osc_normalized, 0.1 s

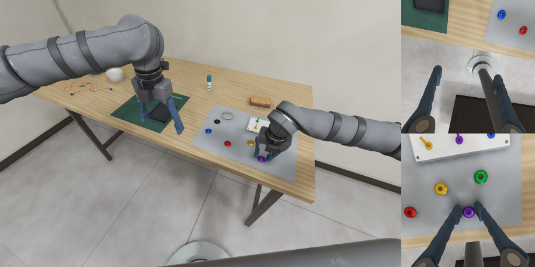R 432 -299 19, 16 -9 -98, -49 -87 0, 31. L 484 84 190, 0 0 -100, -48 -88 0, 124. Camera 98 -8 562, 66 -7 -75, -10 -100 0

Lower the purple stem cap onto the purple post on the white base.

[-0.003, -0.001, -0.015, 0.000, 0.000, 0.000, 0.50, 0.000, 0.000, 0.000, 0.000, 0.000, 0.000, -1.00]
